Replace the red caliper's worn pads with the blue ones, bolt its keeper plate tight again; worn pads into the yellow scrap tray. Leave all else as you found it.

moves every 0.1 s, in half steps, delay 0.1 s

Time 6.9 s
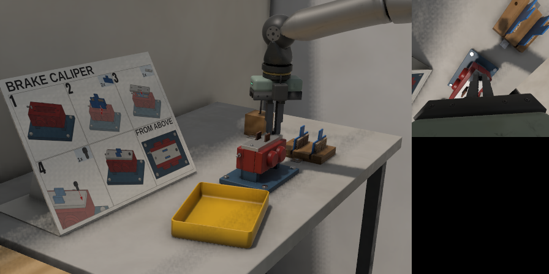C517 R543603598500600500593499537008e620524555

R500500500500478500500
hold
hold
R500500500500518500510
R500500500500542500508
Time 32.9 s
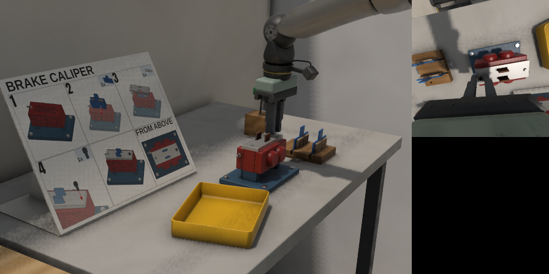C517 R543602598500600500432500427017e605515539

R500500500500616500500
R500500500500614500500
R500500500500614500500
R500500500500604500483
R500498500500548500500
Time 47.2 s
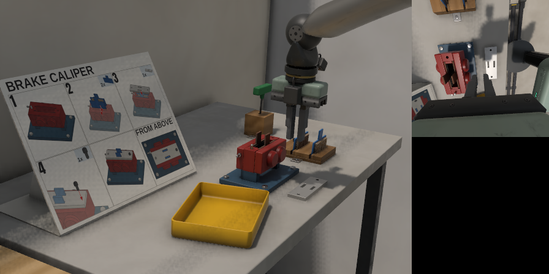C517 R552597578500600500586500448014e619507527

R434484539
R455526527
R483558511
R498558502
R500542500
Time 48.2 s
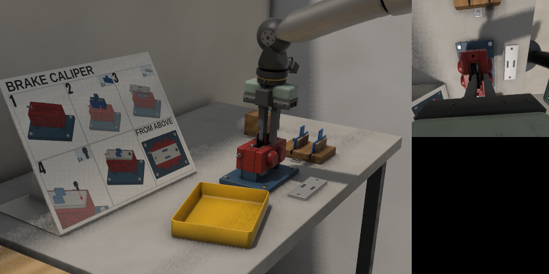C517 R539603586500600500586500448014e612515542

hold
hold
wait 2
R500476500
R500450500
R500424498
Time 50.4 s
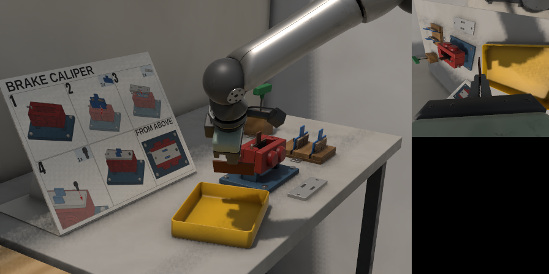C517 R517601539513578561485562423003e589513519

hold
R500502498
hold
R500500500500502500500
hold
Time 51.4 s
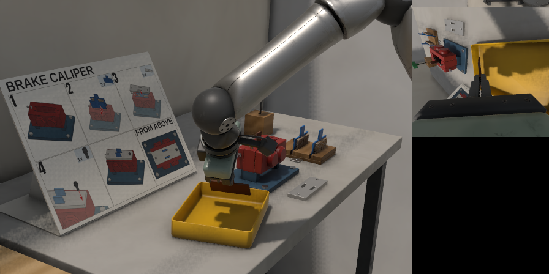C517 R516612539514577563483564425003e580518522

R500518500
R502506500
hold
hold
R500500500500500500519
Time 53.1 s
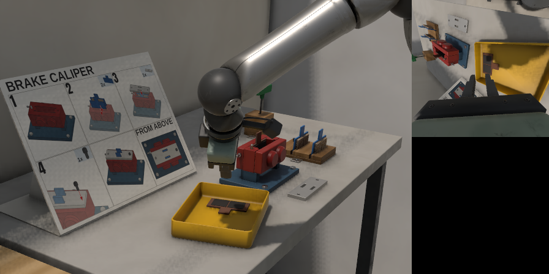C517 R517599538504582557495557418021e597509517

R521470580468446497500
R523472583471444494500e566486506
R527472584471444492500e548498531
R529478584472444488500e536512561
R530482586473442484500
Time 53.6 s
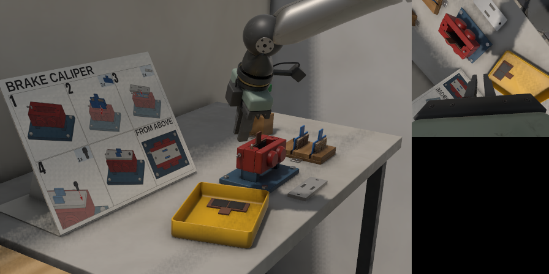C517 R523591558487594531538533414014e613506519

R532486587476444480500
R534492587478446479500
R534506587482452480500
R531522581487462483500
R518548547494478490500
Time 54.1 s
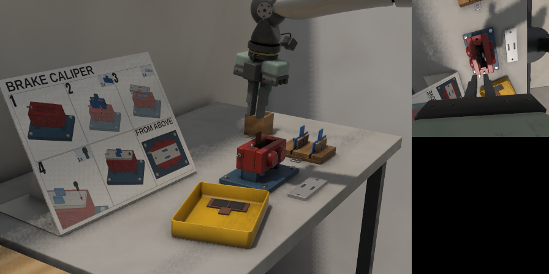C517 R532589583495600502580505440014e616517545

R505568515499492496500e497526532
R500560500e498516520
R498540500502500500486e498508510
R500520498
hold
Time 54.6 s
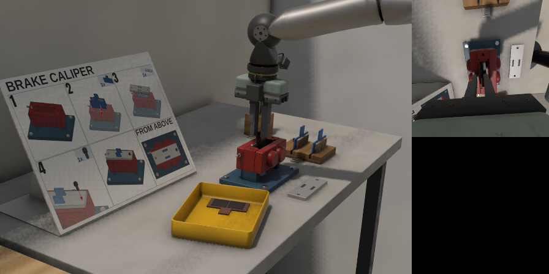C517 R534602589500600500586500449003e615524554

hold
hold
hold
R500484500
R500458500
R498426498
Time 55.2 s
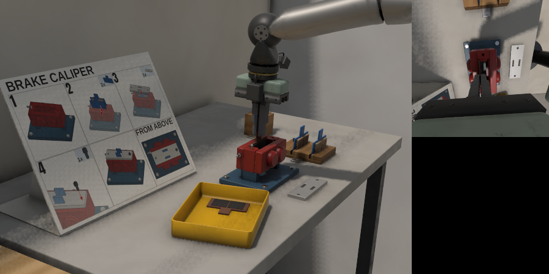C517 R534600589500600500586500449003e615523554

R499410494502504500500
R493420466507520508500
R486444431513540517500
R480474405522556523500e521432376
R476500394527566524500e506438350
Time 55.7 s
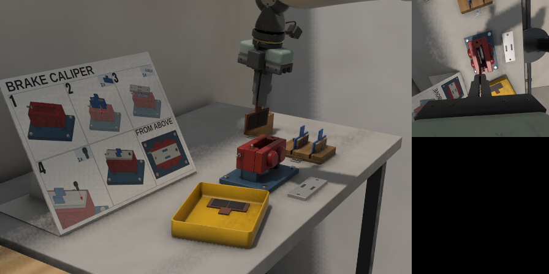C517 R531581575490599512567516428003e619509532

R476516396530564521500e489456356
R474520402529560517500
R474522412528556512500
R472524420527552506500
R470526424526550504500
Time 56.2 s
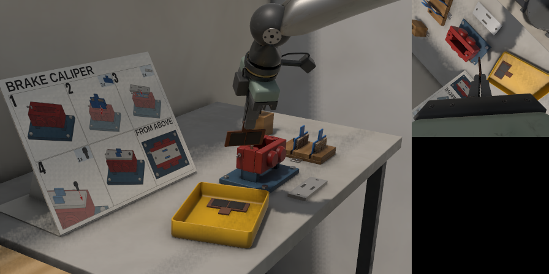C517 R525586551491590543521544412003e615503509

R467528425526550504500e413530559
R466532423526546502500e390544552
R464538422525542499500e379552529
R468544421515526499500e396548508
R474550425
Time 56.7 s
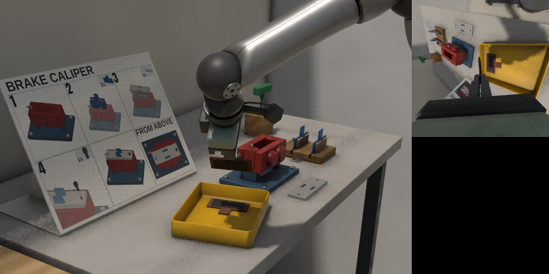C517 R515595530513577562485564424003e589513520

R485550448
R492546472
R498528489
R499508496500500500500
R500498500
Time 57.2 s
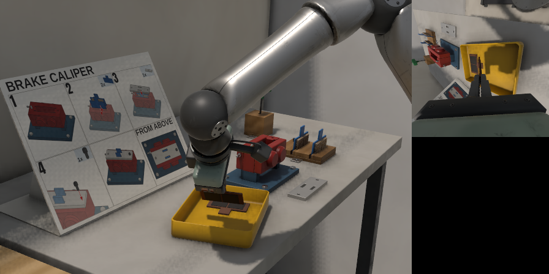C517 R512606520514577563484564425003e576520520

hold
hold
hold
R500522500
R500544500
R500546500
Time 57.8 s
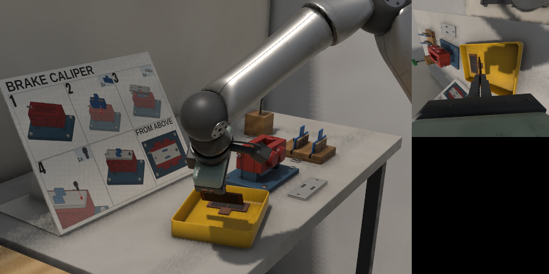C517 R512608520514577563483564425003e575521520

R500532498e483516511
R500516498
R500506502
hold
hold
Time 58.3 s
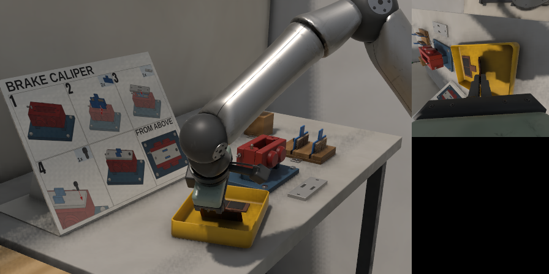C517 R512615520514576563483565425003e571524522

R500502500500500500519
hold
hold
hold
hold
hold
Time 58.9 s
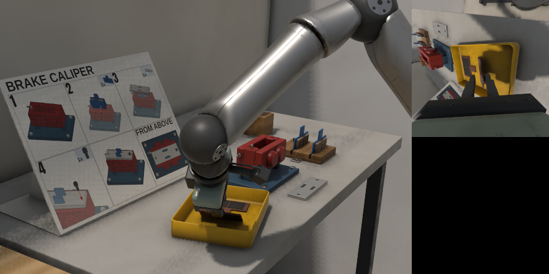C517 R512616520514576563484565425022e571524522

R498478483
R495456468
R503442476498502500500
R515440499498508500496
R535452538493518503500
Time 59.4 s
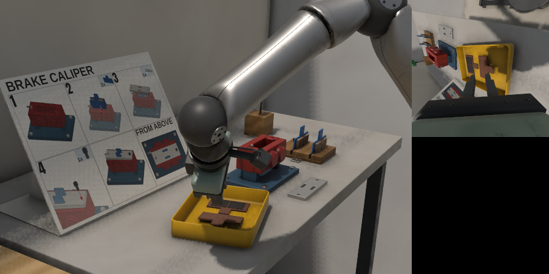C517 R512606516515577562483564425022e574521518

R550470572489530504500e562470524
R558482591487540505500e561478530
R556488588486546507500e558480525
R555490586486548509500
R554490588486548509500
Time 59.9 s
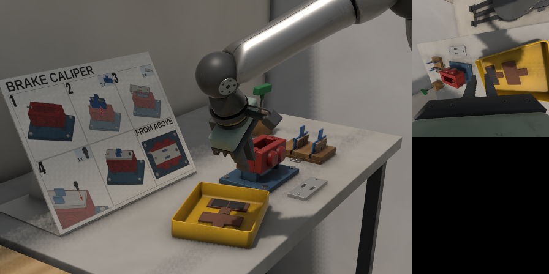C517 R527599536529584545454554429018e590513523

R554492590485546511500
R552492589487548512500
R552494589489548512500e540498521
R550494589491548514500e538500523
R550494591492548517500e534500522
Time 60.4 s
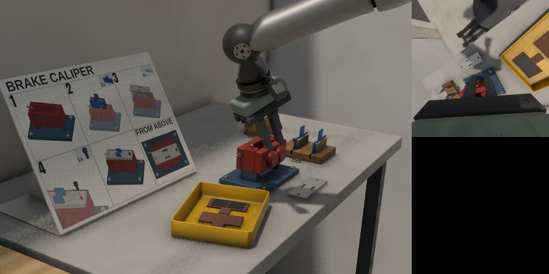C517 R541597561533592519420538453018e603511528

R548496590495546515500e532502523
R548498590497546516500
R548498590496546518500
R547498592498548518500
R547500594500548516500
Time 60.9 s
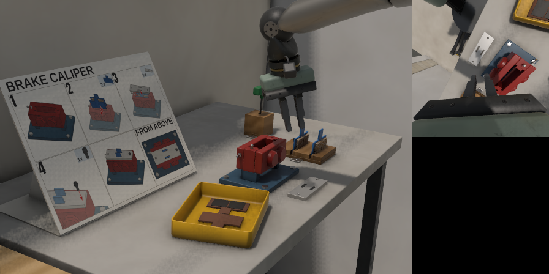C517 R555595586522598501403522494018e611512534

R547502594502546517500e527514535
R547504594504546517500e529516537
R546506596504546517500
R545508596507544516500
R547518594506534511500
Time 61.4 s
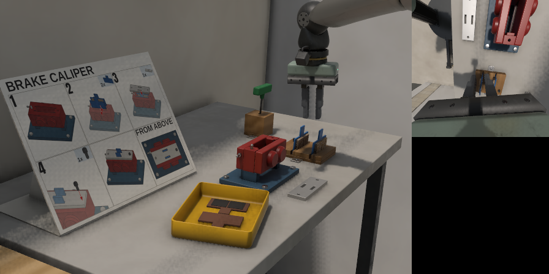C517 R568596613505600497408506538018e619516544

R541528583505522507500
R525540553503512503500
R509544516
R500528500e506508510
R500510500
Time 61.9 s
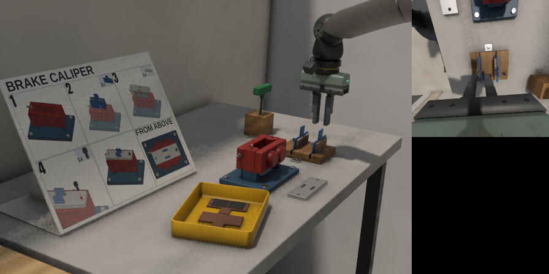C517 R576606628500600499414501552018e621522553

hold
hold
hold
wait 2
R500512500
R500526500
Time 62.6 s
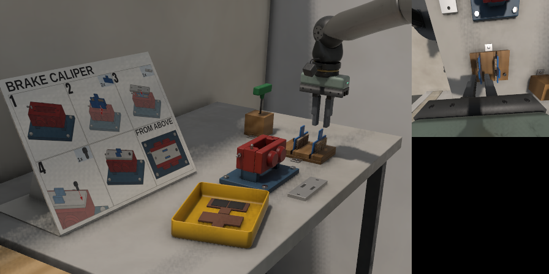C517 R576606628500600500414500551018e622523554

R500530500
R500524500
R500514500
hold
hold
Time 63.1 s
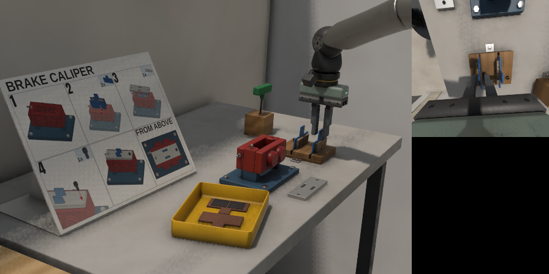C517 R576612628500600500414500551018e621524555

R500500500500500500482
hold
hold
hold
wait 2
R500472498
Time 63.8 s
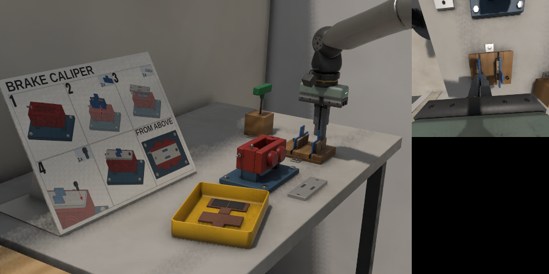C517 R576612628500600500414500551003e621524555

R497444495500494500500
R484432480500460500500
R470438467500424500500
R464448459500404500500e512486484
R462460457500398500500e512492490
